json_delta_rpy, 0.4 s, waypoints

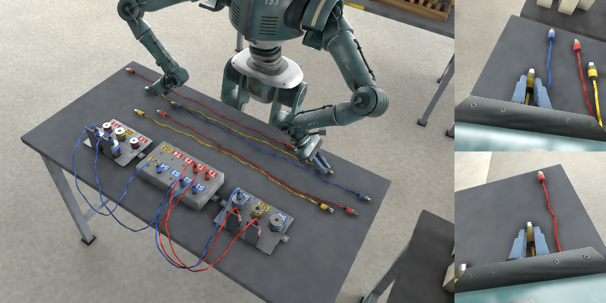R 256 -397 15, 2 -77 -63, -100 -3 0, 17. L 234 406 15, -2 77 -64, 100 3 0, 16. Base. Camera 1171 571 1069, -57 -35 -74, -55 83 3

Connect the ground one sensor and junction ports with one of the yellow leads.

{"right": {"position": {"x": 1.2, "y": 2.4, "z": 7.2}, "rotation": {"roll": 1.1, "pitch": -0.2, "yaw": -0.5}, "grip": 0.00}, "left": {"position": {"x": 2.1, "y": -2.3, "z": 5.2}, "rotation": {"roll": -1.6, "pitch": 0.1, "yaw": 0.5}, "grip": 0.00}}
